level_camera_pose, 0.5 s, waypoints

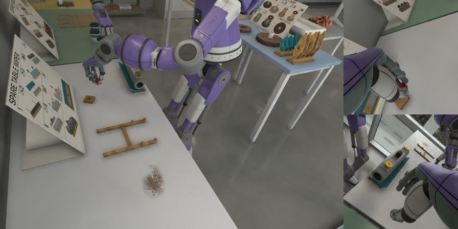R -281 513 1146, 1 100 0, 52 0 -86, 41, tips 16 19 124, 24 75 125, 6 74 125, -10 40 66. L -262 561 819, 1 100 -2, 89 -1 -45, 8, tips 15 -34 124, 24 -56 126, 6 -57 125, -10 -42 56. Base. Camera 1428, 8 66 75, 99 -11 0
R430628536501600500552500414041t500500500i500500500m500500500r500500500 L434640455501600498589499455008t500500500i500500500m500500500r500500500 B500500500

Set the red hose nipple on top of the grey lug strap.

L455630481501600499600499510000t501489497i499506498m500505498r500499499
